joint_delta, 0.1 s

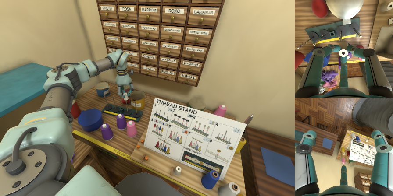R joints 155 56 -114 103 -110 149 77, 337 -337 1405, 0 0 -100, 0 100 0, 142, tips 0 -82 147, 71 41 147, -71 41 147. L joints 82 61 -83 69 -128 108 -81, 523 513 1046, -1 -1 -100, 58 -81 0, 20, tips 0 17 146, 16 -9 146, -16 -9 146. Torso joints 491. Base. Camera 96 49 1536, 63 43 -65, 57 -82 0

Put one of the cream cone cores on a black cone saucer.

R501500500501500501500500m500500500 L490481499448503479472485t500492496i490507495m510505495 B500500500
